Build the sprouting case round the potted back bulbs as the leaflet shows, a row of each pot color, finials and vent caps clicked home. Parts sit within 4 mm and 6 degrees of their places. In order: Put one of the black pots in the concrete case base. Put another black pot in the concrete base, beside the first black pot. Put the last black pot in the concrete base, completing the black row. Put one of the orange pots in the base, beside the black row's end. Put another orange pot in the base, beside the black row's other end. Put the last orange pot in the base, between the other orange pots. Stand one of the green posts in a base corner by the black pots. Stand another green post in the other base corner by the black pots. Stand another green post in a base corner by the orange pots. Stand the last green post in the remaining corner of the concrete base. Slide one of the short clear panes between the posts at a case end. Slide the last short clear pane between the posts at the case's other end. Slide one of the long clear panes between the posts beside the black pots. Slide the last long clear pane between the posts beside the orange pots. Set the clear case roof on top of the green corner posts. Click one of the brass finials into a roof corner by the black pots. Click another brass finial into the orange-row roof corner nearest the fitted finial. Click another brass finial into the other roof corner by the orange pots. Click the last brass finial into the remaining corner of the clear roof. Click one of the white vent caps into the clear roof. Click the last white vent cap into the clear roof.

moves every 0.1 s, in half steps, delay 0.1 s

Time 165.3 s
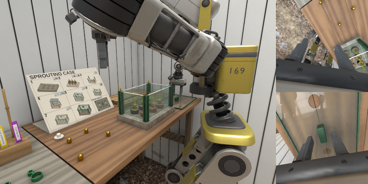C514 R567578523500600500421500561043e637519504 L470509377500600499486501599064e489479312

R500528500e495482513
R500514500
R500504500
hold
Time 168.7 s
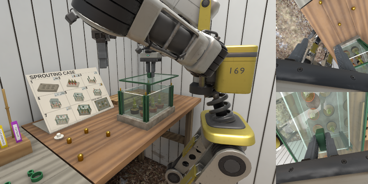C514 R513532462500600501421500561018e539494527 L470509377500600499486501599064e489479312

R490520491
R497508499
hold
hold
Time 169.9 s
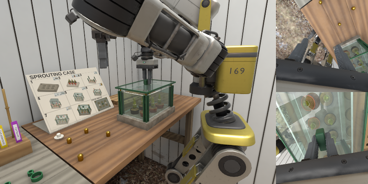C514 R509540459500600500421500561018e535498525 L470509377500600499486501599064e489479312

R500508500
R502508499
R502508499
R500506500
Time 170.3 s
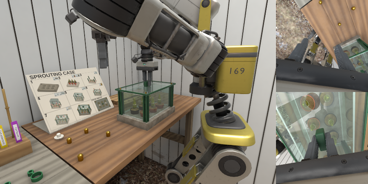C514 R509542458501600500421500561018e535499525 L470509377500600499486501599064e489479312

R500504500
R500500500
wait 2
R500502500500500500511 L493498503
L481502506
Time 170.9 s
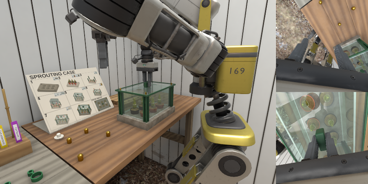C514 R509543459500600500421500561018e535499525 L470509377500600499486501599064e488479312

L463528511
R500498500 L448558516
R500484500 L437584520
R500470500 L430598523501500502496
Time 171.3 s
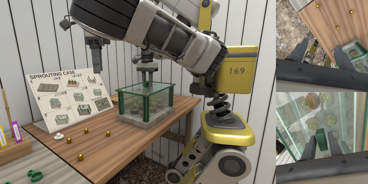C514 R509543459500600500421500561029e535499525 L463515379500600499486501599064e486481314

R501456502 L428606524e474530526
R502450510 L427606522501502502491
R505452542 L427604522
R510460576e575472538 L426606525500500500493
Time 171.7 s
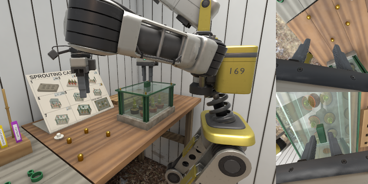C514 R510533460500600500420500561029e538494526 L446539384500600499486501599055e478490322

R518468603e606482551 L428606526501500502500
R519476618e615504547 L430606523501500502494
R520480624e613518537 L437602520
R519482627e606516525 L447592518
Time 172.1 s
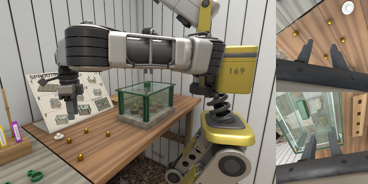C514 R513527483500600500421500561029e561494536 L431562389501600499486501599042e472499333

R520482629 L465570510
R520482629 L483544505
R521482628 L493520503501502502500
R521484626
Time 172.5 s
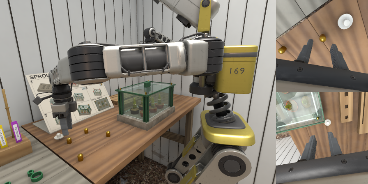C514 R517523510500600499421500561029e580497538 L425575391501600499486501599042e471505338

R517492617 L498500501
R514502600 L500500500
R509514568
R505520537
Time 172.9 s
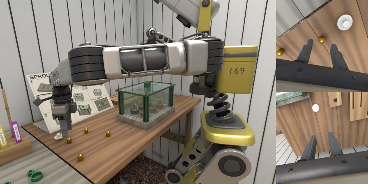C514 R521522533500600499421501561029e587498537 L425575391500600500487500599042e471505338

R499514513
hold
hold
R500500500
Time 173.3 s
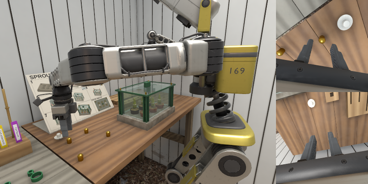C514 R522524536500600500421500561029e587498537 L425575391500600500487500599042e471505338

L500502500
L500510500
L502522499
L502536499
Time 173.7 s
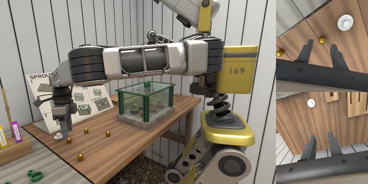C514 R522524536500600500421500561029e587498537 L425577391500600500487500599042e471506339

L500544500
L500538500
L500526500
L500514500
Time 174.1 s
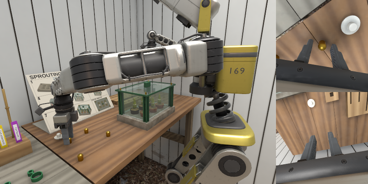C514 R521524536500600500421500561029e587498537 L425585391500600500487500599042e471509340

hold
hold
L500500500500500500467
hold
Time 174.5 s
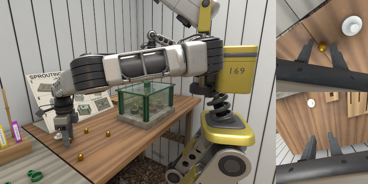C514 R522524536500600500421500561029e587498537 L425586391500600500487500599042e471510340

hold
hold
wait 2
L500486500
L503468503
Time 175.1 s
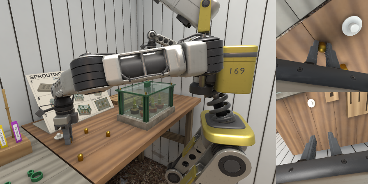C514 R522524536500600500421500561029e587498537 L425586391500600500487500599018e471510340

L519448520
L536436539
L554428560500500500500
L565426572
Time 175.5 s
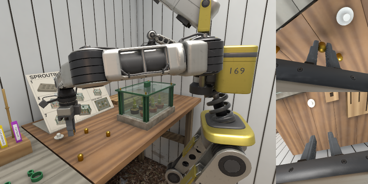C514 R521524536500600500421500561029e587498537 L429576395500600500487500599018e471505339

L572426578
L573428580e494462537
L574430582e495458545
L574430582
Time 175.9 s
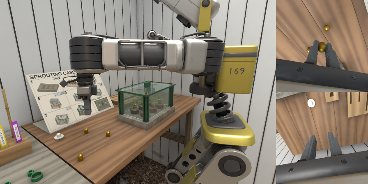C514 R521524536501600500421500561029e587498537 L446558414500600500487500599018e469495347

L573430580
R500500500 L573430580
L573434580
L572440578
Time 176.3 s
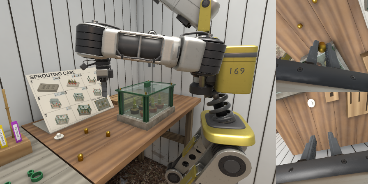C514 R521524536500600500421500561029e587499537 L459545429500600500487500599018e469489357

L560456566
L545474550
L528498530
L513514514
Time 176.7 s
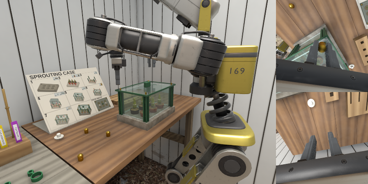C514 R522524536500600500421500561029e587499537 L472536443500600500487500599018e472484371

L502516504
hold
hold
hold
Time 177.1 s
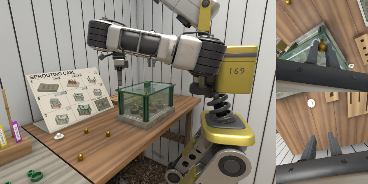C514 R522524536500600500421500561029e587499537 L474538445500600500487500599018e472485373

L500502500
L500508500
L500512500
L500510500
L500508500
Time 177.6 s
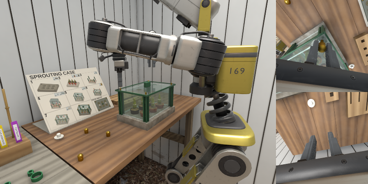C514 R522524536500600500421500561029e587499537 L474539445500600500487500599018e472486373

L500508500
L500508500
L500508500
L500508500
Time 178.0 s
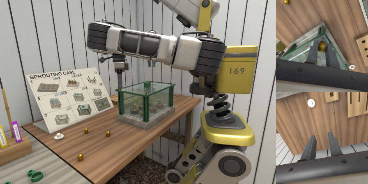C514 R522524536500600500421500561029e587499537 L474541445500600500487500599018e471487373

L500508500
L500508500
L500508500
L500508500
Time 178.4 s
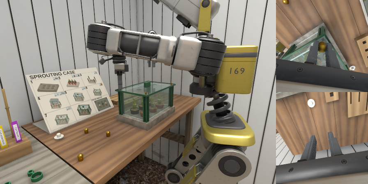C514 R522524536500600500421500561029e587499537 L474543445500600500487500599018e471487373

L500510500
L500514500
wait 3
L500516500
hold
hold
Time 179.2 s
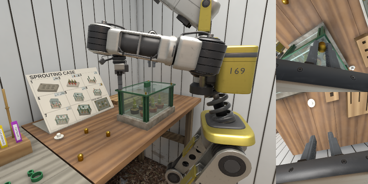C514 R522524536500600500421500561029e587499537 L474543445500600500487500599018e471488373

hold
L500498500
L500496500500500500513
hold
hold
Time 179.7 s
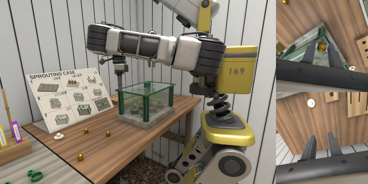C514 R522524536500600500421500561029e587499537 L474543445500600500487500599031e471488373

hold
L500498500
L500484500
L499470498
L496462495
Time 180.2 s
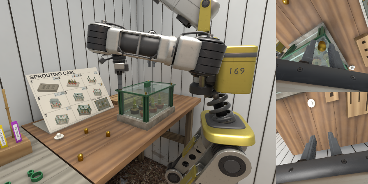C514 R521524536500600500421500561029e587499537 L474541445500600500487500599031e471487373

L489464489
L472488475
L452518457
L432546442
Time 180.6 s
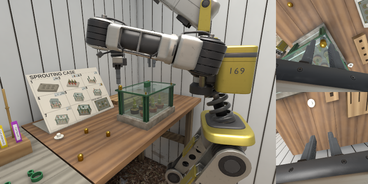C514 R522524536500600500421500561029e587499537 L471535442500600500487500599031e471484370

L421562431499500498504
L417570427
L417572427500500500504
L419574428
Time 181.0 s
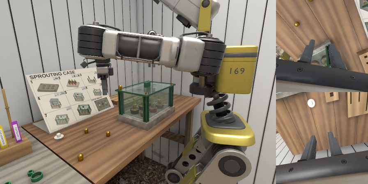C514 R522524536500600500421500561029e587499537 L453549426501600500487500599039e469494355

L424576432498500501503
L438584446
L455588460
L475570478
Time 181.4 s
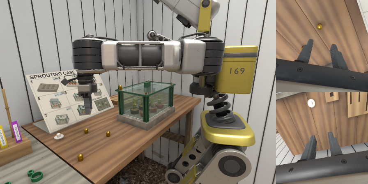C514 R522524536500600500421500561029e587499537 L438566413501600499487501599042e469503349

L490546491
L497522499
hold
hold
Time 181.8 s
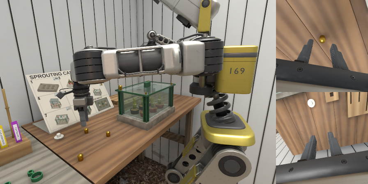C514 R522524536500600500421500561029e587499537 L436575411501600500487501599042e469506349

L502510499
L502524499501500502500
L502538499
L500542500
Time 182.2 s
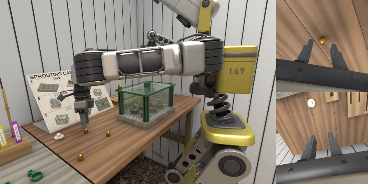C514 R522524536500600500421500561029e587499537 L436578411500600500487500599042e469507349

L500538500e500512506
L500528500
L500514500
hold
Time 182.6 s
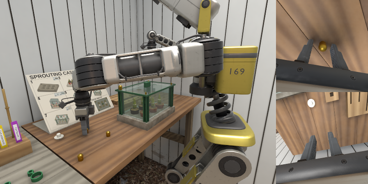C514 R522524536500600500421500561029e587499537 L436586411500600500487500599042e469510350

hold
L501500502500500500467
hold
hold
hold
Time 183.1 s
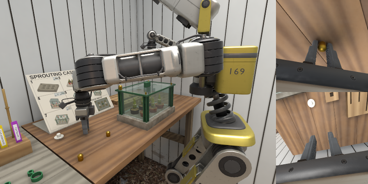C514 R522524536500600500421500561029e587499537 L436586411500600500487500599019e469510350

hold
hold
L500486500
L504468500
L519438503
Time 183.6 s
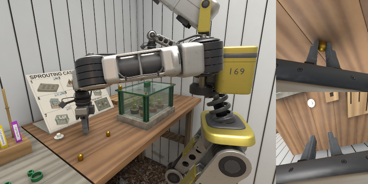C514 R521524536500600500421500561029e587499537 L436584411500600500487500599018e469510350

L536416504
L555404507
L573402508
L588408513
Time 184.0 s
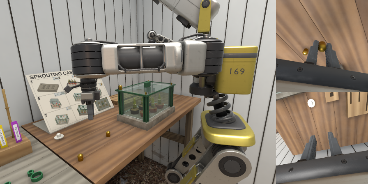C514 R522524536500600500421500561029e587499537 L445566413499600500487500599018e469502346

L599418513
L608428513e505456496
L613436515
L615442516
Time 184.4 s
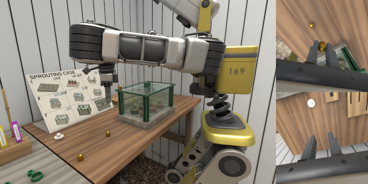C514 R521524536500600500421500561029e587499537 L467549415499600500487500599018e470492343

L618448517
L620452517
L617458516e503460544
L601472514e504466546
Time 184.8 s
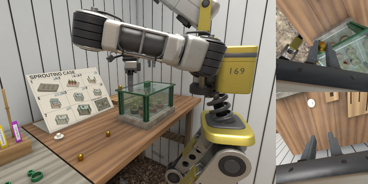C514 R522524536501600500421500561029e587499537 L492538418499600500487500599018e471485348

L579488512e504476540
L549504508
L521514504
L507514501
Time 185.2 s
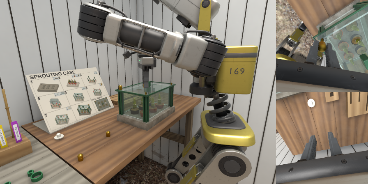C514 R522524536501600500421500561029e587499537 L506536420499600500487500599018e472479357

hold
hold
hold
L498502501
L496508502
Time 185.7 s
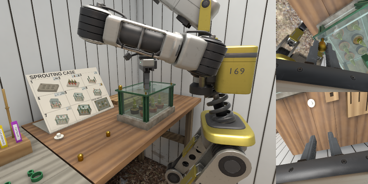C514 R522524536500600500421500561029e587499537 L506537420500600500487500599018e471480357

L496510502
L498508501
L500506500
L502508499
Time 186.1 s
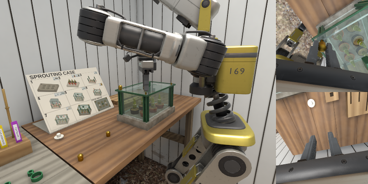C514 R522524536500600500421500561029e587499537 L506539421500600500487500599018e471481358

L500508500
L500508500
L500506500
L500506500
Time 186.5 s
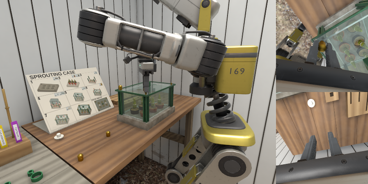C514 R522524536500600500421500561029e587499537 L506541421500600500487500599018e471482358

L500508500
L500508500
L500506500
L500506500
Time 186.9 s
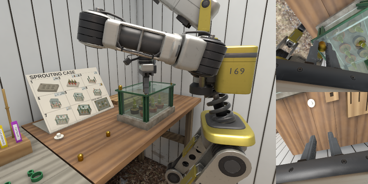C514 R522524536500600500421500561029e587499537 L506542421500600500487500599018e471483358

L500508500
L500510500
hold
L500512500
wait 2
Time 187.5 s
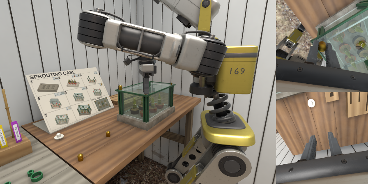C514 R522524536500600500421500561029e587499537 L506543421499600500487500599018e471483358

hold
hold
L500498500
L500496500500500500513
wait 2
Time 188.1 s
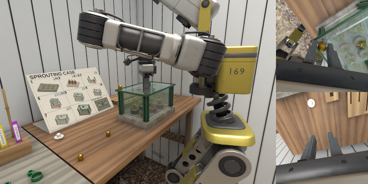C514 R521524536501600500421500561029e587499537 L506543421499600500487500599031e471483358

L500498500
L500496500
L500484500
L499472498
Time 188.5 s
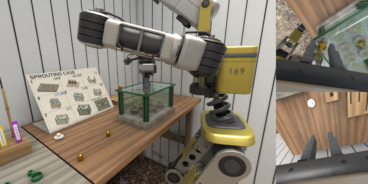C514 R521524536500600500421500561029e587499537 L506542421499600500487500599031e471483358

L496464495501496497500
L489466489500494496500
L470486471502488495500
L451508451501480493500
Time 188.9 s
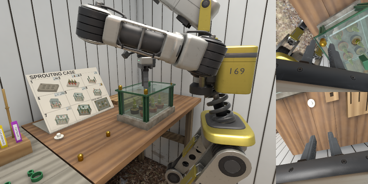C514 R522524536500600500421500561029e587499537 L503535418502600501482499598031e471481352

L433530433502474488500
L422544424503470486500
L418552420505470487500e533548382
L416552420506470489503
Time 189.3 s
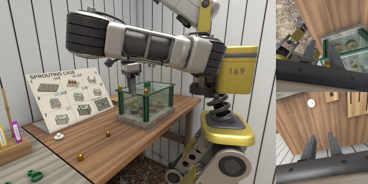C514 R521524536500600500421500561029e587499537 L487543402511599505462500592031e475491328

L416552420504470490500
L416554420504470490500
L416554420506470489500
L416554420509470490505
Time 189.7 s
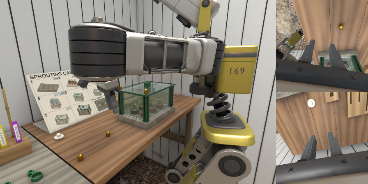C514 R522524536500600500421500561029e587498537 L471553387517598511444500583034e483497314

L417554422509470490500
L418554424507470491500
L426556433508472492500
L438554446508476494500
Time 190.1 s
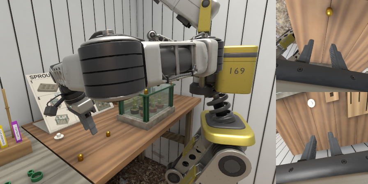C514 R522524536500600500421500561029e587498537 L452566369521595523426500567039e490504305

L459544465506484498500e500508500
L478532483502490499503
L491516495
hold
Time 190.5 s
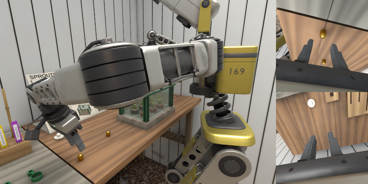C514 R522524536500600500421500561029e587499537 L446573364521594528420500560042e490506305

hold
hold
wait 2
L501512502
L504526505
